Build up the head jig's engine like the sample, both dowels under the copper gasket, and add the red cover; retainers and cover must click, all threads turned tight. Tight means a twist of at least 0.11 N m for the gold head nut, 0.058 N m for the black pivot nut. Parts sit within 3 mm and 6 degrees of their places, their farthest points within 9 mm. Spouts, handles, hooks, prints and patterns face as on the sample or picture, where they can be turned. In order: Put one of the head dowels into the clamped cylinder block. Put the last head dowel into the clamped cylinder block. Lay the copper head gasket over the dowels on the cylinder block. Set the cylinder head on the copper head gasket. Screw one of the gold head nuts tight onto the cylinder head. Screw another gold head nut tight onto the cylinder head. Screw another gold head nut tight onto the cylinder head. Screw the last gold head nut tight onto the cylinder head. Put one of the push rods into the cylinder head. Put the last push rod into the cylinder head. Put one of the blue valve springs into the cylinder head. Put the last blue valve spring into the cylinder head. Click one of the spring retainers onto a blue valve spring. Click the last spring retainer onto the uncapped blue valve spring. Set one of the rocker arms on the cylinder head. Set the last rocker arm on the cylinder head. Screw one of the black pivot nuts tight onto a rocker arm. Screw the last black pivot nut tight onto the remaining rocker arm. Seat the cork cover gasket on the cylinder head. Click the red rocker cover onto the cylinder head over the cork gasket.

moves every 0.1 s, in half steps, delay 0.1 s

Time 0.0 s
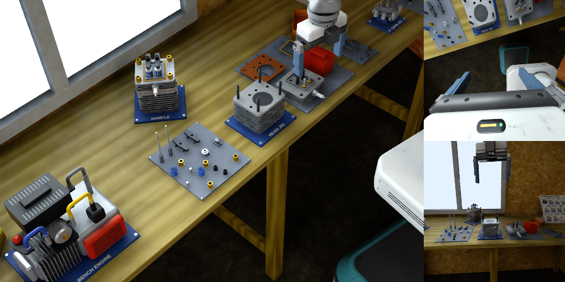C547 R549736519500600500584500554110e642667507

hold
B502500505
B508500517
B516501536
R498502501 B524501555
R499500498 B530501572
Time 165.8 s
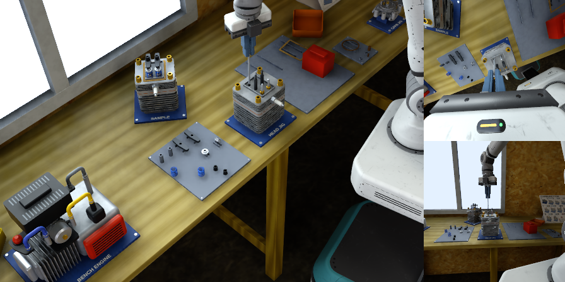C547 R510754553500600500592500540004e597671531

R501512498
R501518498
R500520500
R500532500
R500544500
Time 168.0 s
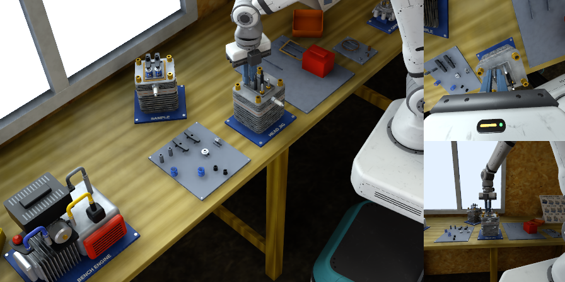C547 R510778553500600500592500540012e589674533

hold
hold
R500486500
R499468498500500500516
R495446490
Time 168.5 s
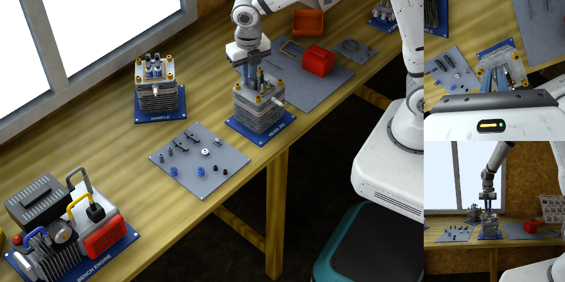C547 R509776553500600500592500540012e591673532

R486434477500496500500
R467460449500488500500
R447502424500480500500
R440538415500476500500
R443554418500474500500
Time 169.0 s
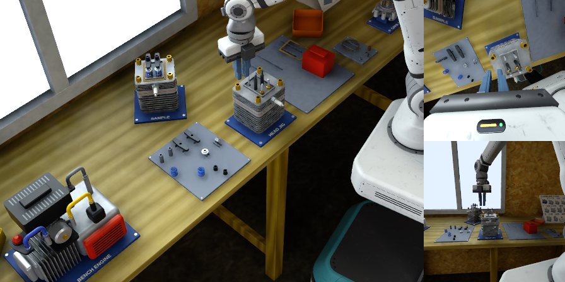C547 R501768540500600500587500550022e586675528

R447560419498474499500
R446562421498474501500
R446562421499474502500
R448562422499472502500
R446562421500474500500
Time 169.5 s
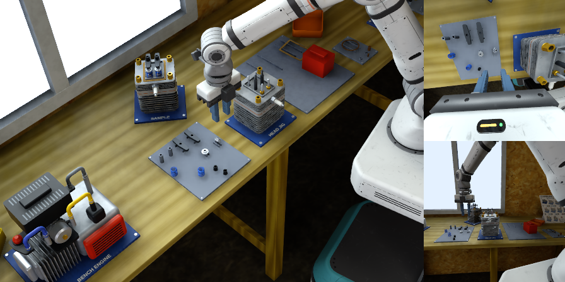C547 R487784519500600500572500569028e568684521

R447564424500474500500
R455564432499476502500
R464562446498480501500
R478550468
R491536487500496500500
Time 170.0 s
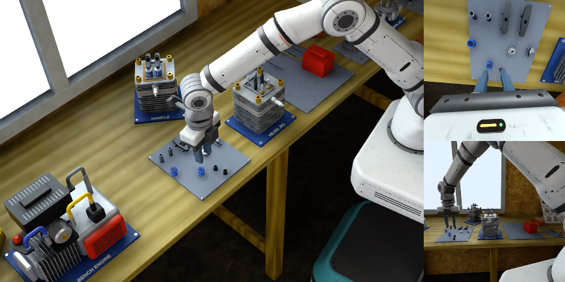C547 R475801501501600500556500583028e554696513

R499518498
hold
hold
hold
hold
R502510501
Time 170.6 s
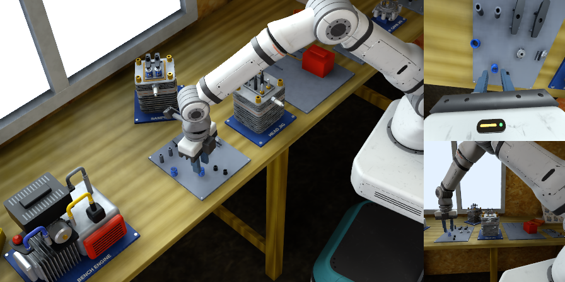C547 R474805500501600500555500583028e553697513

R502520501
R500524500
R500522500
R500512500
hold
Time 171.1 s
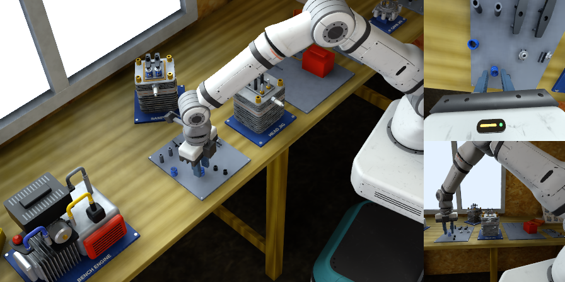C547 R474810500501600500555499583028e551699512

hold
R500500500500500500487
hold
hold
hold
hold
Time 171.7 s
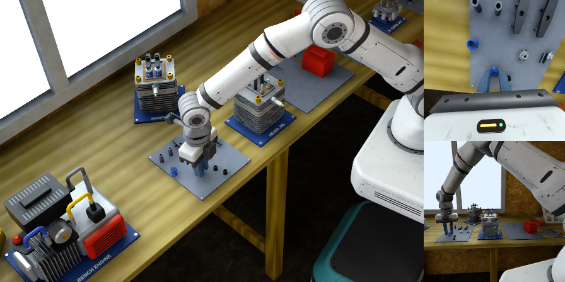C547 R474810500501600500555500583018e551699512

hold
R502488501500500500496
R507474506500498500500
R520456518500492500500
R534444533500488500500
R547438545500482500500
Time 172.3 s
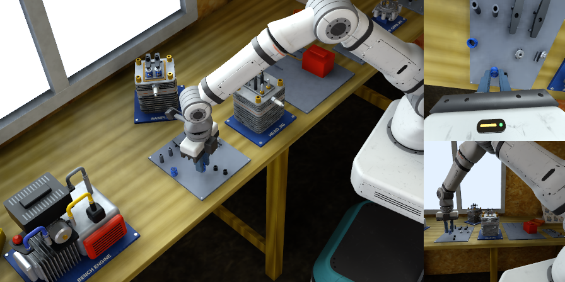C547 R477803503500600500552500585018e557693515

R555436554500476500500
R560436557500474500500
R560436557500476500500
R560436557501476498500
R560436559501476498500
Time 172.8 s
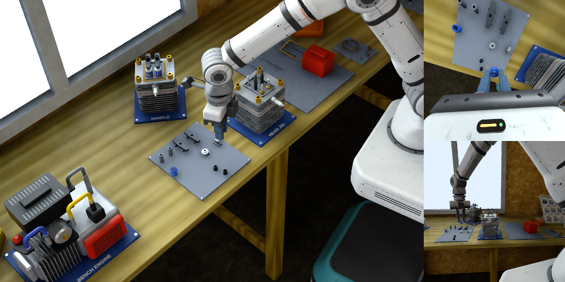C547 R492786518500600499533501594018e576680522

R560436559501474498500
R560434557501474498500
R560436557502476501500
R560438559502476501500
R563444562501474498500
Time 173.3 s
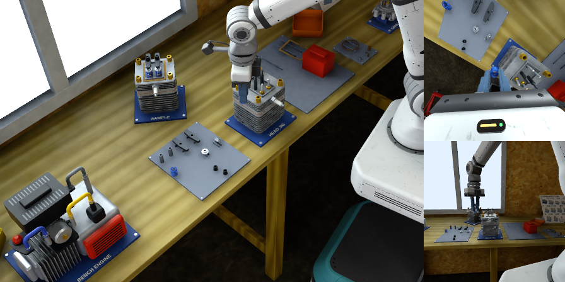C547 R508769533500600500510500599018e596671527

R563456562501476498500
R558490557501480498500
R547522545500484500500
R526534526500490500500
R509528511
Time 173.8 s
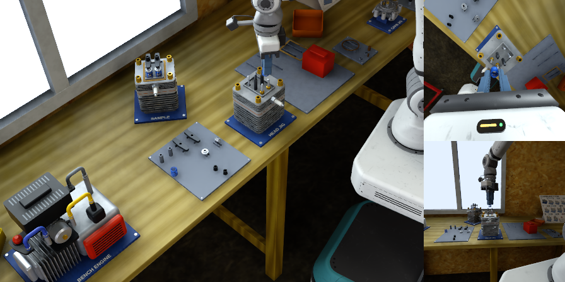C547 R523765548500600499491501600018e606669528

R504516501
R500506500
hold
hold
R500504500
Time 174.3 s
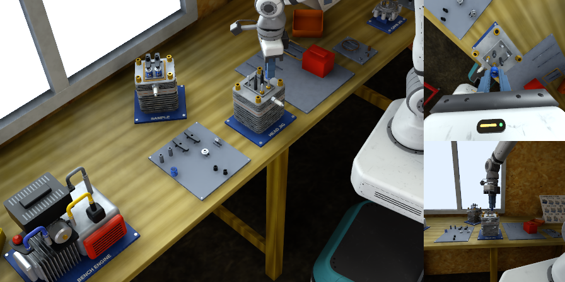C547 R523768548500600499490501600018e606669528

R502510501
R502516501
R500520500
R498524499
R500528500
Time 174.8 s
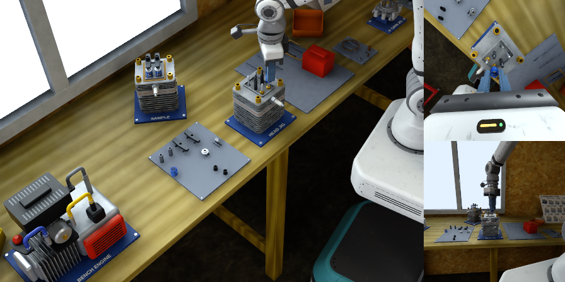C547 R523773548500600499490501600018e604669529

R500524500
R500518500
R500514500
R500512500
hold
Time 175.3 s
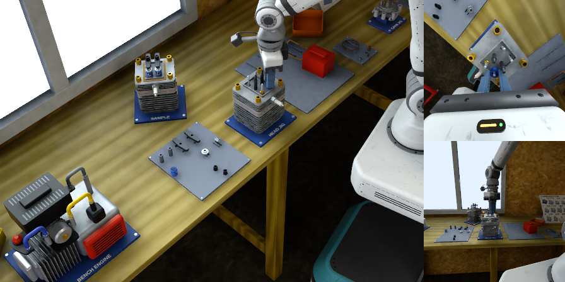C547 R523778548500600499490501600018e601670530

hold
hold
R500500500500500500510
R500500500500500500505
hold
hold
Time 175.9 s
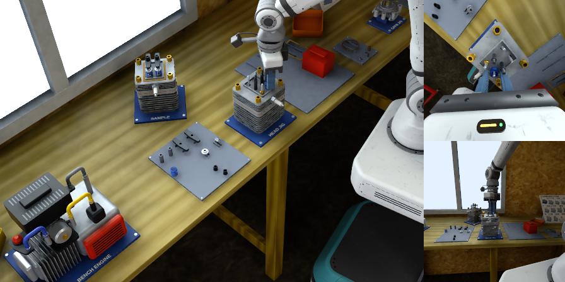C547 R523778548500600499490501600024e601670530

hold
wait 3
R500488500
R501472498500500500505
R497446495
R486432490500502500500
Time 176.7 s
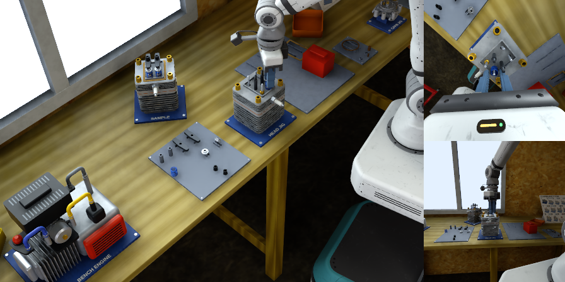C547 R523774548500600499490501600023e604669529

R457448470500512500500
R429480452501524498500
R413506441501530498500
R413522441500534500500
R417534442499534502500
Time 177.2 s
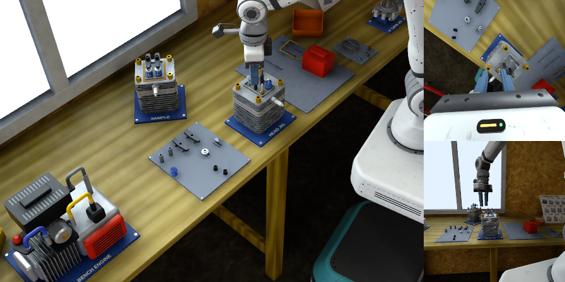C547 R508766538501600500508500600028e591673527

R418544444499534502500
R420550445499534502500
R422552446499534502500
R422552446499534502500
R420552447500534500500
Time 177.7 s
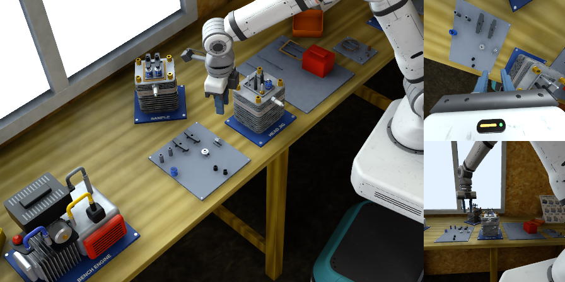C547 R486779523501600500539499592028e570683523

R422552448498534499500
R422552446499534502500
R422552446499534502500
R424552446499534502500
R434556455499530502500
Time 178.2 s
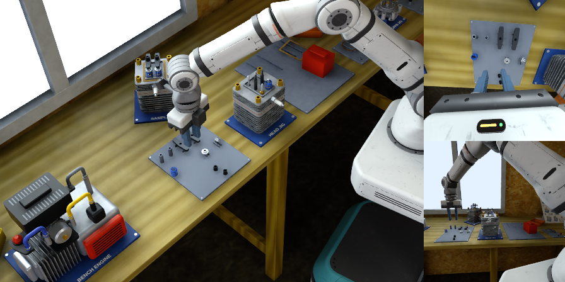C547 R465793508501600500566499575028e549701516

R448556466499522502500
R468546480499512502500
R488532492
R498514499
R500504500
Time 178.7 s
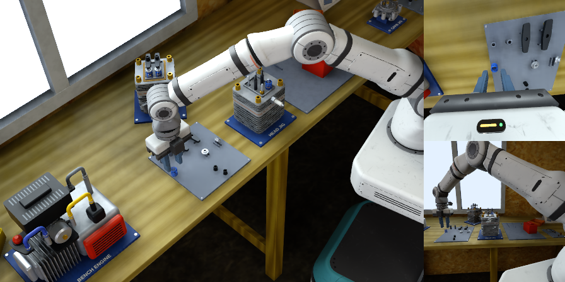C547 R456805502500600500576500565028e542711513

hold
hold
R502498501500502500500
hold
R500506500
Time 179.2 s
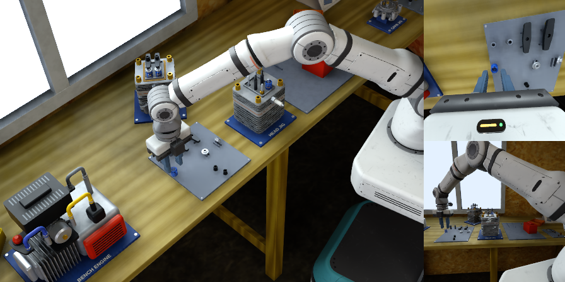C547 R456805502500600500576500565028e542711513

R500516500
R500522500
R500522500
R500516500
hold
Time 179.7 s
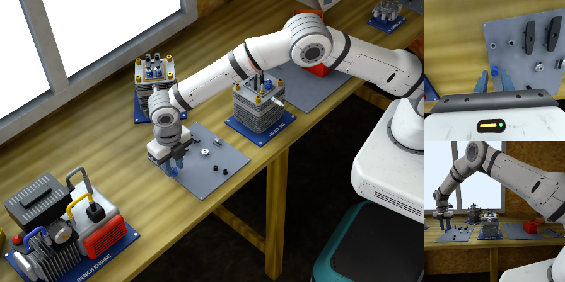C547 R456810502500600500576500565028e541713513

hold
R500500500500500500487
R500500500
hold
hold
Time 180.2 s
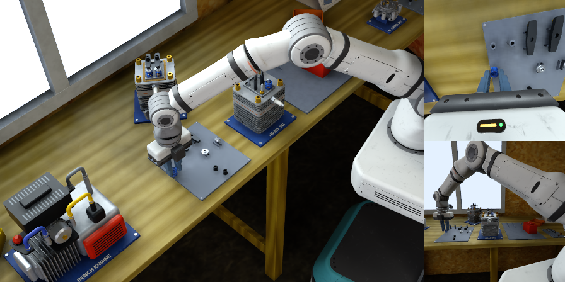C547 R456810502500600500576500565018e541713513

hold
R500500500500500500495
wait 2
R504486501
R509472505
R526456518500508500500
R547448531500518500500
R565442542500524500500
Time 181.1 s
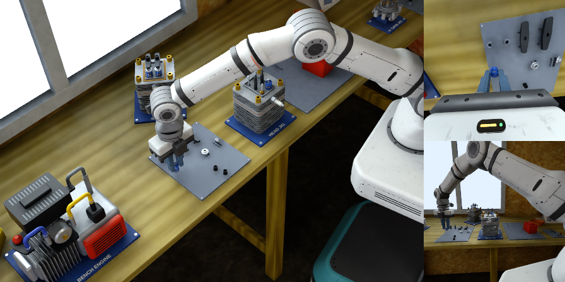C547 R459803504500600500579500562018e546705515

R575440549500528500500
R576442552501530498500
R578442552501532498500
R578442552501532498500
R578442552500532500500
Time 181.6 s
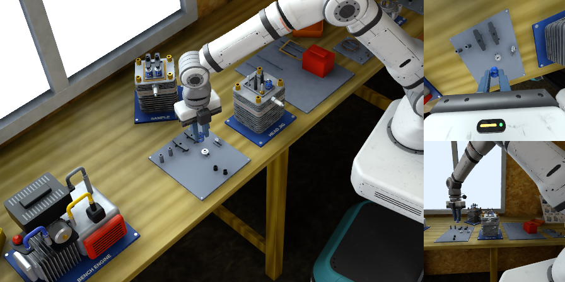C547 R479788517500600500593500538018e566686522

R576442552500530500500
R576442552501530498500
R578442552501532498500
R579442551501532498500
R578442552501530498500
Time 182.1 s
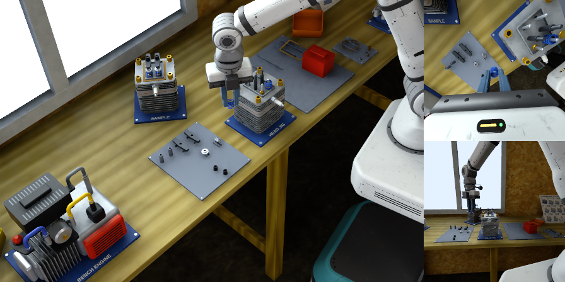C547 R500772532500600500600500509018e588674527

R574446551501530498500
R566472545500526500500
R554502535500520500500
R530522519501512498500
R508526507
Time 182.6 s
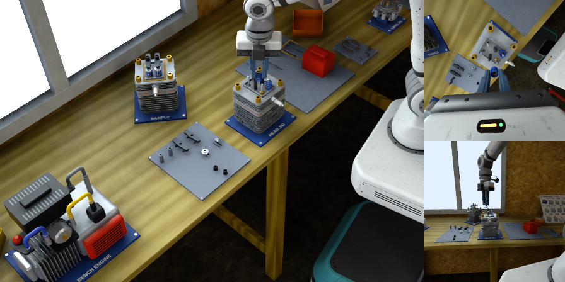C547 R518765543500600499599500486018e603670528

R499518502
hold
hold
hold
R499504498
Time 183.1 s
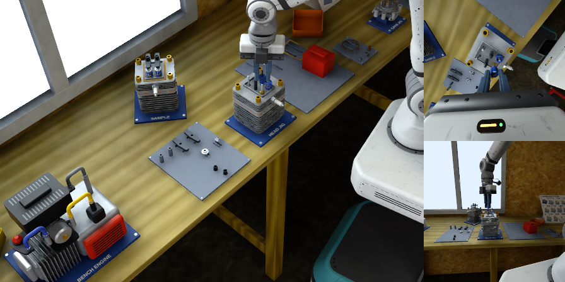C547 R518768543501600500599499486018e601670528

R499510498
R501516498
R501520498
R500524500
R500528500
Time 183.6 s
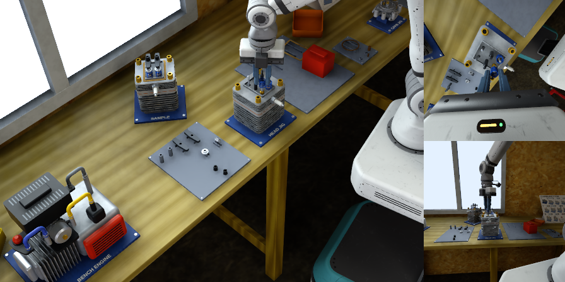C547 R518773543501600500599499486018e599670528

R500524500
R500518500
R500514500
R500512500
hold
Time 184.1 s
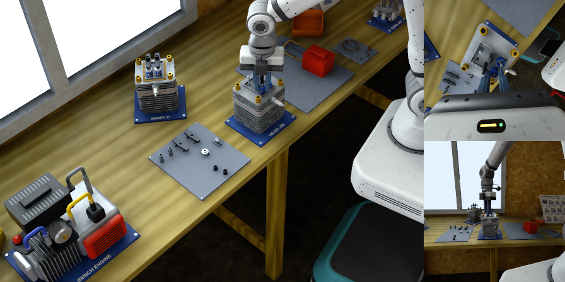C547 R518778543501600500599499486018e597671529

R502502501
hold
hold
R500500500500500500510
R500500500500500500505
hold
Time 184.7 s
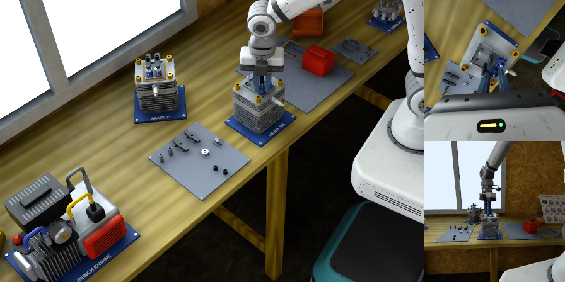C547 R518778543500600500599500486021e597671529

hold
hold
hold
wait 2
R500488500
R500474500500500500496
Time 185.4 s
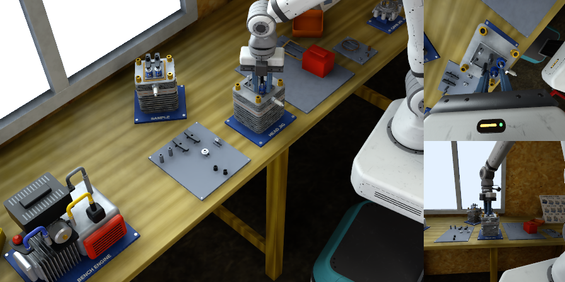C547 R518777543500600500599499486023e597671529

R499452498
R492438493500498500500
R463454478500486500500
R436488462500472500500
R423528456500464500500
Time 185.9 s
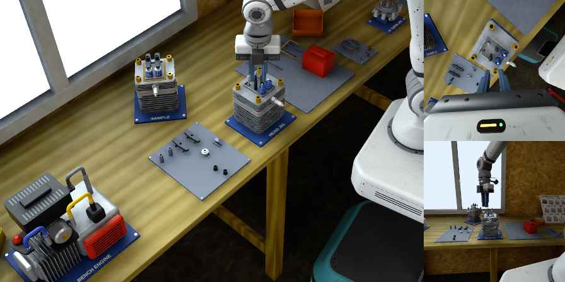C547 R511767539500600500600500496019e596671528

R427554459500460500500
R432566461500458500500
R434572462500458500500
R436572462499460502500
R436570462499460502500
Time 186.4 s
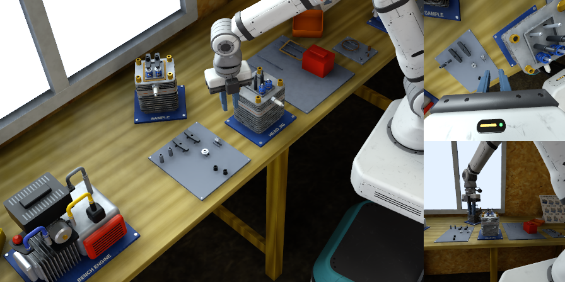C547 R492784528501600500594499533019e574680525

R436570464499460502500
R437570465500460500500
R448568470500464500500
R463564477499472502500
R481550488499484502500
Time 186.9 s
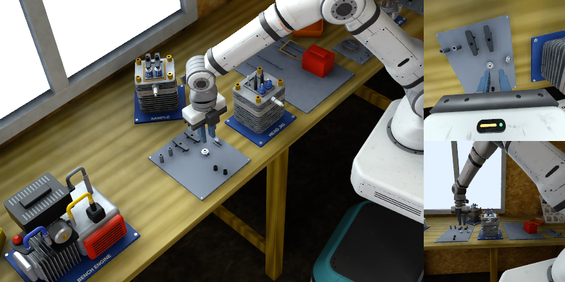C547 R478803520501600500578499563019e557693522

R493532496
R498514499
hold
hold
hold
R502508501
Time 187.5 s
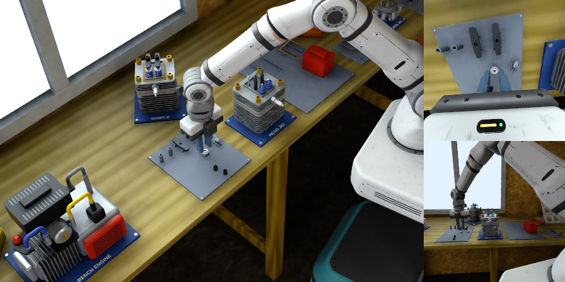C547 R477807519500600500576500565019e554696521

R502514501
R500518500
R500514500
R500508500
hold
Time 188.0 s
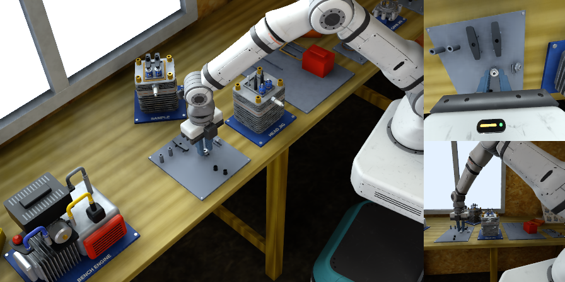C547 R477811519500600500576500565019e553697521

hold
R500498500500498500481
hold
hold
hold
hold
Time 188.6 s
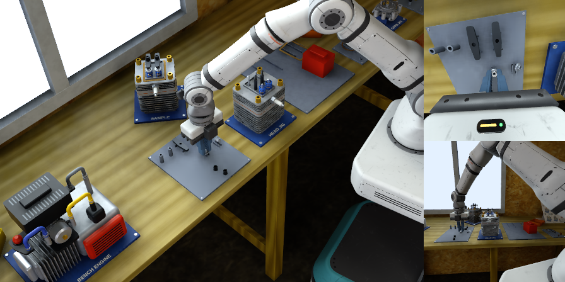C547 R477811519500600500576500565011e553697521

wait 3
R502488501
R506474502500498500500
R519452512500490500500
R537436523500478500500
R553426532500470500500
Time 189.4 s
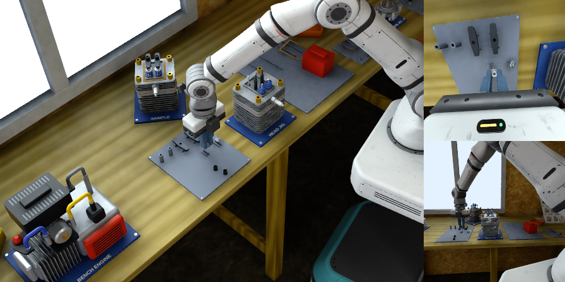C547 R481801522500600500570500571011e559691523

R560422537500464500500
R563422540501462498500
R563422542501462498500
R563422540501462498500
R563422540501462498500
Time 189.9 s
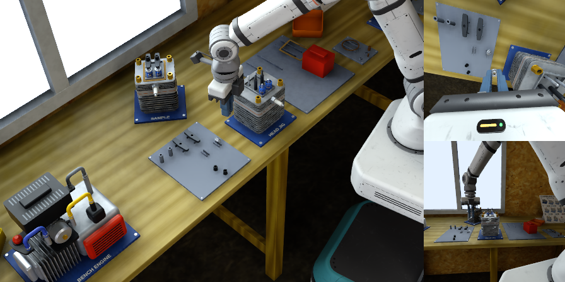C547 R497780532500600500542500591011e580678527

R563422540501462498500
R565424540501462498500
R570434544500462500500
R574454547500462500500
R567496543501470498500
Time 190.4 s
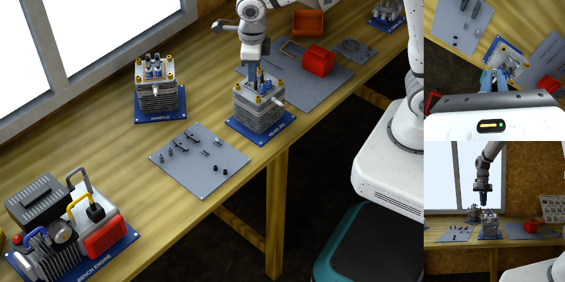C547 R515762544499600499508501600011e602670528

R551536532501478498500
R528546519501488498500
R512534508
R503516503
R500506500
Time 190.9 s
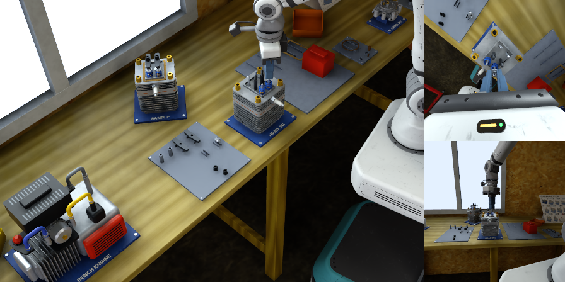C547 R523770548501600500497500600011e604669529

hold
hold
R500504500
R500510500
R500514500
R500516500
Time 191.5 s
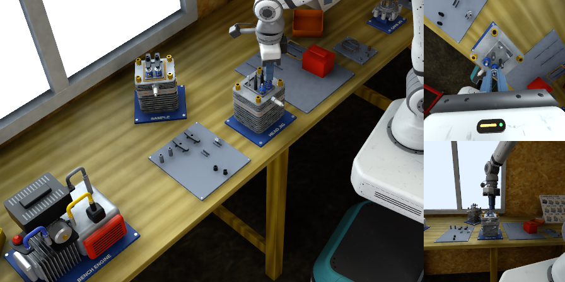C547 R523772548501600500497500600011e603670529

R500514500
R500514500
R500514500
R500520500
R500524500
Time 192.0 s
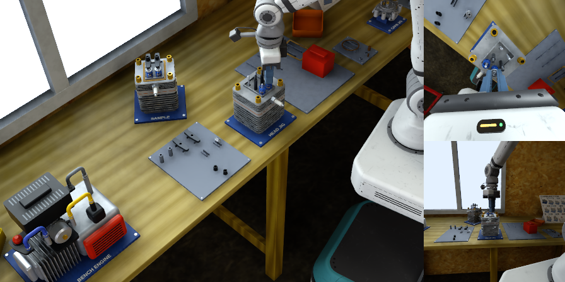C547 R523774548500600500497500600011e602670529

R501526498
hold
R501528498
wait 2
R501520498
R501512498
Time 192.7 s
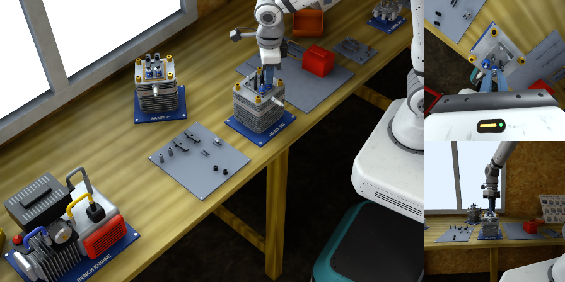C547 R523774548500600500497500600011e602670529

R501504498
R501498498
R501496498
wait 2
R501496498500500500510
R501496498500500500504
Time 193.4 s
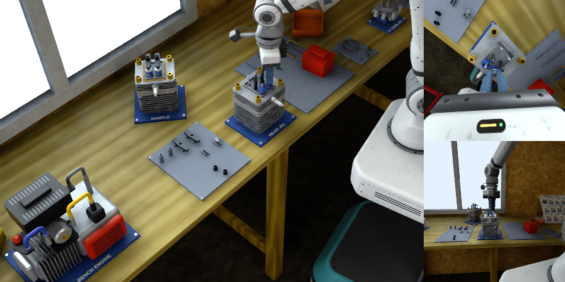C547 R523774548501600500497500600011e602670529

hold
hold
hold
hold
R500488500
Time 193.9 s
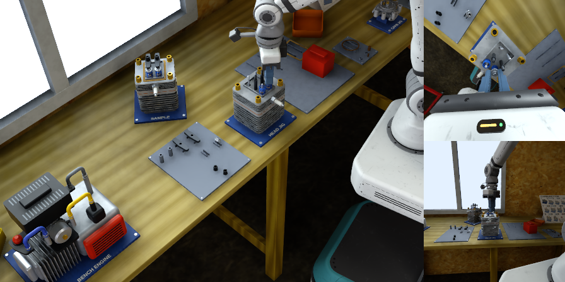C547 R523774548501600500497500600015e602670529

R496474499500502500485
R482458490500516500500
R464452481500534500500
R441474468500564500500
R427504459500590500500
